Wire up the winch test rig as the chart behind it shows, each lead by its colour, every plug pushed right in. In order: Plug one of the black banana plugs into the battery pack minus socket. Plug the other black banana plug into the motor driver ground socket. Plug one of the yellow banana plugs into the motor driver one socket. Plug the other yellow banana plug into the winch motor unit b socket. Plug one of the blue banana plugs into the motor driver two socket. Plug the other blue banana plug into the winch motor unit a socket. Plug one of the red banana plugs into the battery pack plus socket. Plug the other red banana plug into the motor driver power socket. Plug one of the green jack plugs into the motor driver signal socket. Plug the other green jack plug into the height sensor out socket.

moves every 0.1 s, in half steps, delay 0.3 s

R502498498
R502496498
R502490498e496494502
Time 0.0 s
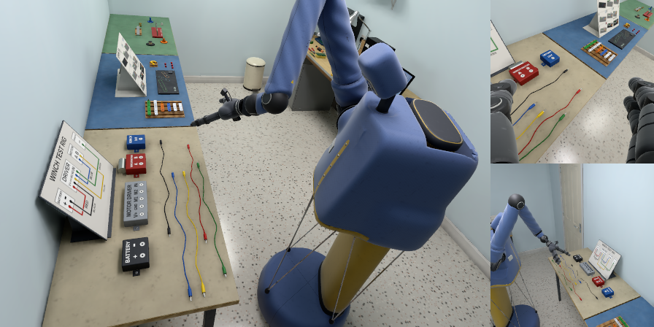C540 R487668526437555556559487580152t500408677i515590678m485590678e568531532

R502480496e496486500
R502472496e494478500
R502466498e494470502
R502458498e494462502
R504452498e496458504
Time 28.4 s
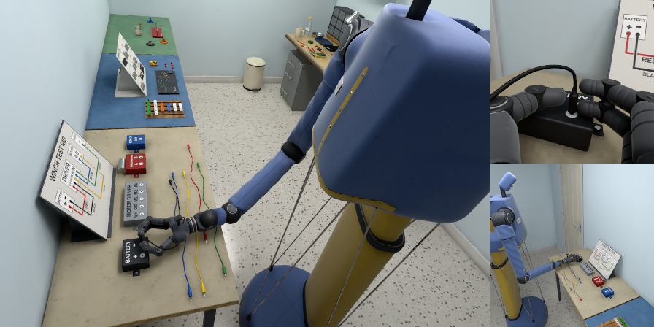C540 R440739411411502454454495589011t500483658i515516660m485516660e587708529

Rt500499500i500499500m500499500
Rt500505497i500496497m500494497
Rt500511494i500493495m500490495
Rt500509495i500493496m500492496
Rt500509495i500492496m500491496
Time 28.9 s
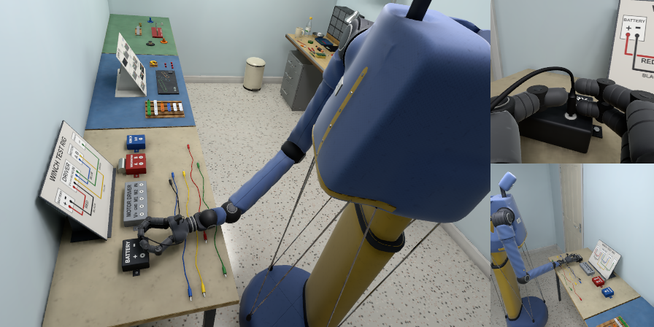C540 R440739411411502454454495589007t500484658i515512660m485515660e587708529

Rt500509495
Rt500510495m500490496
Ri500491496
hold
Rt500511494i500490495m500489494
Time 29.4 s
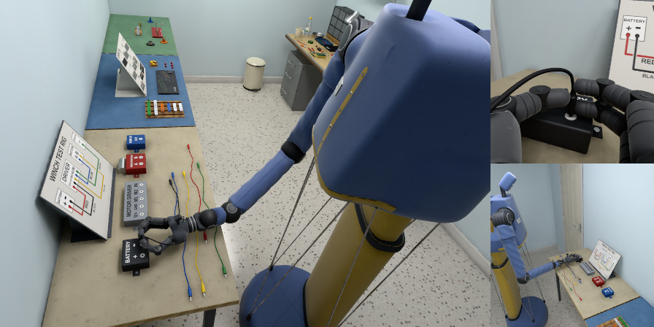C540 R439739411411502454454495589004t500486657i515511659m485514659e587708529

hold
hold
R504498498i500489494m500488494
Rt500512493
Rt500513493i500488494m500487494
Rt500514492m500486493
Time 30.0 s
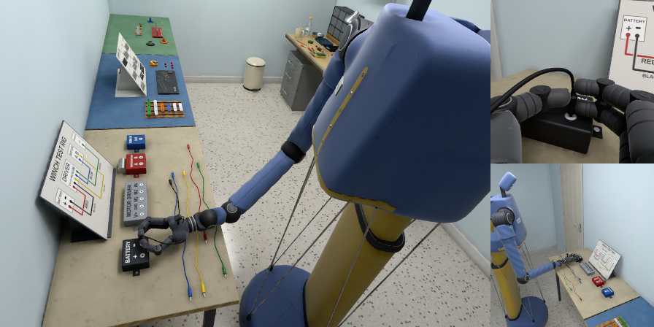C540 R440739411411502454454494589003t500487657i515511659m485514660e587708529

hold
R502502498i500487493
R502506498
R504510498
R504514500
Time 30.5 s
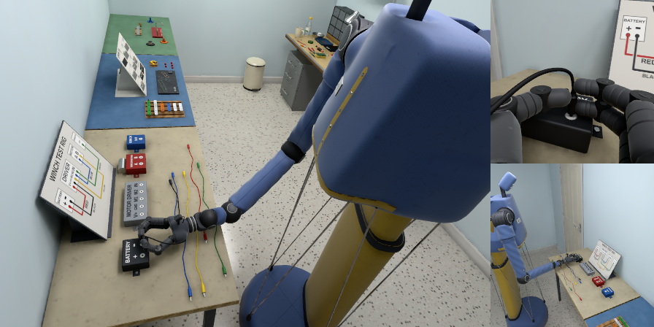C540 R440739411411502454454494589003t500487657i515511660m485514660e587708529

R504518500
R502520500
R502518498
hold
hold
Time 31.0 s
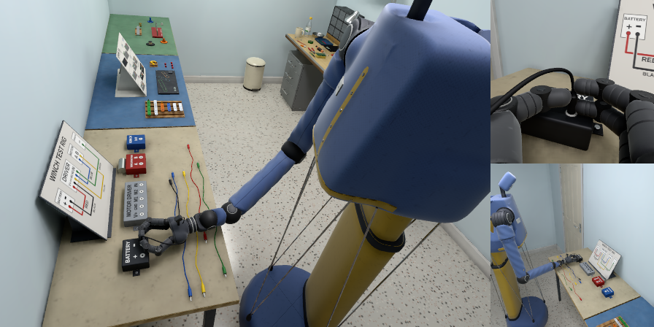C540 R440740411411501454454495589003t500487657i515511660m485514661e587708528

R504508498t500512493i500488494m500487493
R504502500t500505497i500495497m500494496
R504502500t500497501i500503500m500501499
R504502498t500494501i500506500m500504499
Rt500494501i500506500
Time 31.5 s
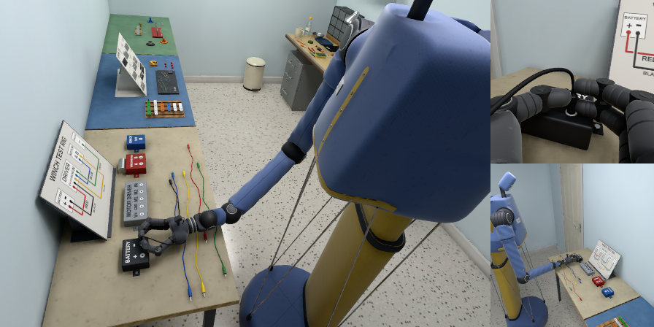C540 R440740411411502454454495589003t500487657i515511660m485514661e587708528

Rt500496501i500505500
R506496502t500496501i500504500m500504500
R521484509t500495500i500505500m500508500
R537468520t500496500
R553452541502494500500t500498500m500503500e531486578
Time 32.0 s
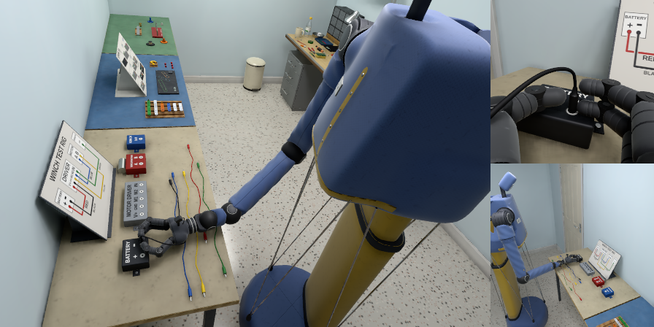C540 R440741411411502454454495589016t500480658i515519660m485518660e587708528

R560446558506486500500m500499500e527472614
R546454567510474499500e509458636
R530466564514462499500e475440646
R518474565518454499500e444422656
R510480569524452496500e424404655
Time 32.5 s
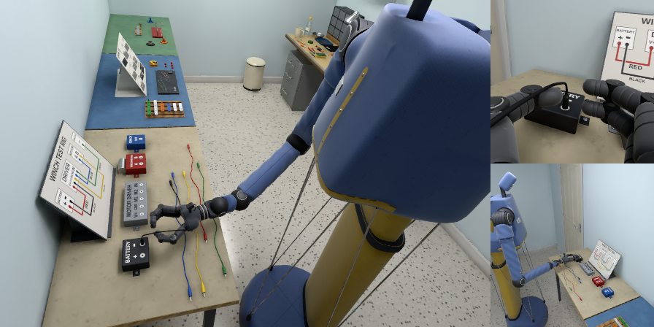C540 R452730422416505446446492584024t500476659i515522660m485523660e594703550

R505484574530450496500
R501488576534452494500
R497490576538454494500
R493494575540456491500
R489496575544458491500
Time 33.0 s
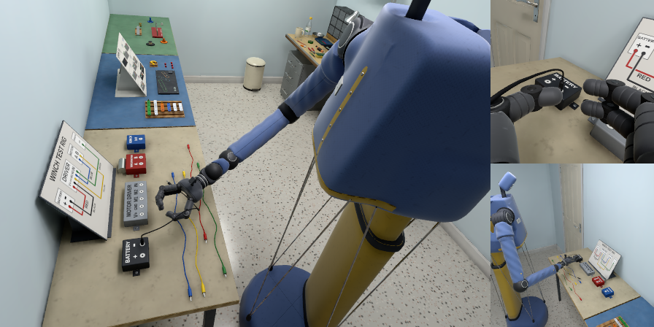C540 R456727441443523421418479553024t500476659i515523660m485523660e578680586

R487496575546460493500e395394551
R489496573550462493500
R487498575554466493500
R487498577558468492500
R487498579562470492500
